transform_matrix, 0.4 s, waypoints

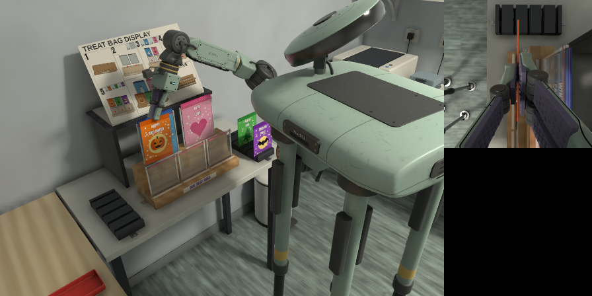R 534 352 348, -9 46 -89, 98 21 1, 1. Base. Camera -517 619 862, 77 -37 -53, -46 -88 -6
matrix: -0.191 0.977 -0.094 0.534 0.864 0.213 0.455 0.352 0.465 0.006 -0.885 0.348; gripper: 0.001
base: 0.000 0.000 0.000

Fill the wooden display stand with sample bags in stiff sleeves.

matrix: -0.190 0.977 -0.093 0.534 0.863 0.212 0.459 0.349 0.468 0.007 -0.884 0.342; gripper: 0.000
